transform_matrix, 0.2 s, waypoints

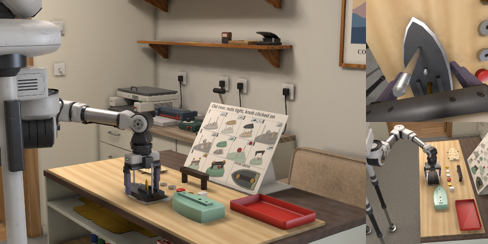R 628 66 37, -1 0 -100, 100 0 -1, 100. Base. Camera -355 -1483 580, 59 79 -17, 80 -60 0
matrix: 0.001 1.000 -0.007 0.628 1.000 -0.001 -0.003 0.066 -0.003 -0.007 -1.000 0.037; gripper: 0.100
base: 0.000 0.000 0.000

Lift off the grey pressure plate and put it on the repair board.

matrix: 0.001 1.000 -0.006 0.628 1.000 -0.001 -0.002 0.066 -0.002 -0.006 -1.000 0.037; gripper: 0.077
